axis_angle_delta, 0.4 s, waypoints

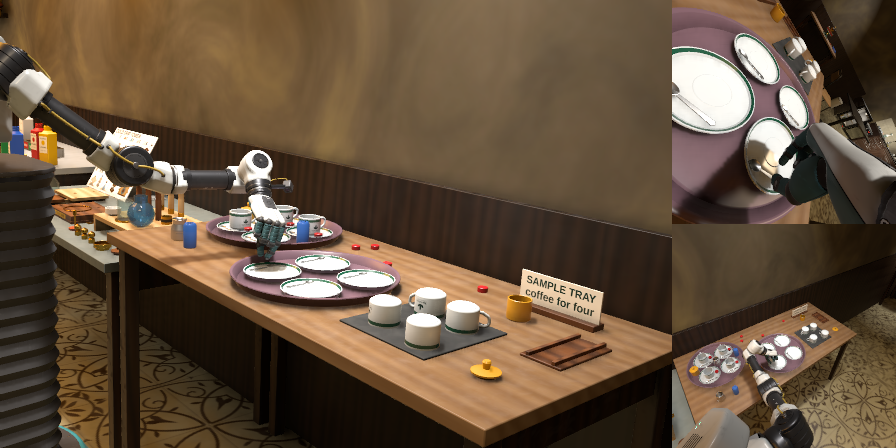R 502 -494 852, -26 2 -97, -8 -100 0, 5, tips 16 32 124, 16 61 124, 7 44 73, -10 40 65, -21 39 58. Base. Camera -600 -1848 1320, 69 69 -22, 72 -70 5

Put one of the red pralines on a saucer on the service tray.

position: 1.8 0.9 6.0; rotation: 0.26 -0.57 0.78 6.9; gripper: 1.8; thumb: 0.0 -1.1 0.1; index: -0.1 1.1 0.1; middle: 0.0 0.0 -0.1; ring: 0.0 0.0 0.0; little: 0.0 0.0 0.0
base: 0.0 0.0 0.0
